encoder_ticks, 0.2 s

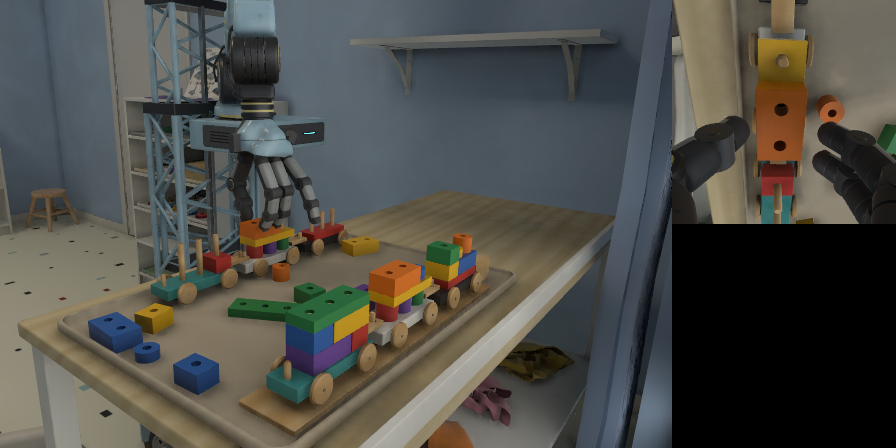R joints 40 28 -4 125 7 25 -46, 447 -357 119, 4 -1 -100, 100 -7 4, 57, tips 0 -41 176, 30 105 168, 0 39 178, -30 38 178. Torso joints 485. Base. Camera 1096 -1063 357, -54 80 -26, 82 57 2
2506,2362,2007,3476,2125,2333,1530,57,0,-41,176,30,105,168,0,39,178,-30,38,178,485,0,0,2048

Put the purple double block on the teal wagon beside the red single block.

2455,2350,1964,3446,2144,2376,1642,57,0,-41,176,30,112,165,0,39,178,-30,39,178,485,0,0,2048
